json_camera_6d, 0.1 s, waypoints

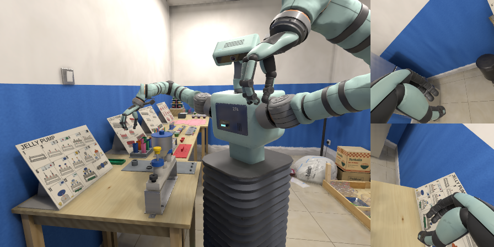R -273 20 971, 2 99 15, -83 10 -55, 26, tips 13 20 104, 18 59 105, 3 59 105. L 133 -47 354, 2 98 17, 88 -10 46, 20, tips 12 -23 104, 17 -56 106, 3 -55 105. Base. Camera 467, -2 -98 -18
{"right": {"position": [-0.273, 0.020, 0.971], "rotation": [0.559, 0.115, -0.821, -0.829, 0.103, -0.550], "gripper": 0.026, "thumb": [0.013, 0.020, 0.104], "index": [0.018, 0.059, 0.105], "middle": [0.003, 0.059, 0.105]}, "left": {"position": [0.133, -0.047, 0.354], "rotation": [-0.470, -0.146, 0.871, 0.883, -0.096, 0.460], "gripper": 0.020, "thumb": [0.012, -0.023, 0.104], "index": [0.017, -0.056, 0.106], "middle": [0.003, -0.055, 0.105]}, "base": [0.000, 0.000, 0.000]}

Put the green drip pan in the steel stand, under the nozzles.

{"right": {"position": [-0.312, 0.036, 1.022], "rotation": [0.427, 0.131, -0.895, -0.904, 0.077, -0.420], "gripper": 0.026, "thumb": [0.013, 0.020, 0.104], "index": [0.018, 0.059, 0.105], "middle": [0.003, 0.059, 0.105]}, "left": {"position": [0.134, -0.047, 0.354], "rotation": [-0.471, -0.145, 0.870, 0.882, -0.101, 0.460], "gripper": 0.020, "thumb": [0.012, -0.024, 0.104], "index": [0.017, -0.056, 0.106], "middle": [0.003, -0.056, 0.105]}, "base": [0.000, 0.000, 0.000]}
